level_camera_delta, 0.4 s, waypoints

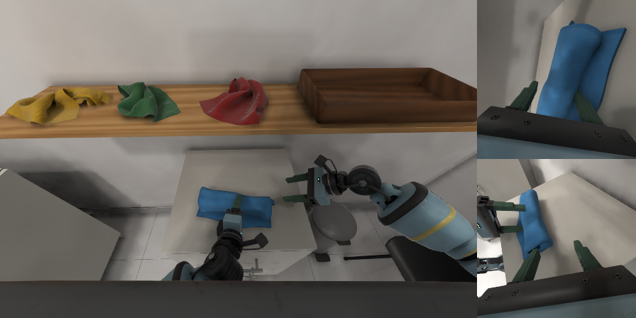R 172 482 284, -74 63 23, 31 0 95, 66. L 1 522 235, 17 43 89, -1 90 -44, 71. Base. Head 0 49. Camera 1323, 0 75 66, 100 0 0

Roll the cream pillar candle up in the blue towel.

R500500500 L500485477477500501509 B500500500 E500499
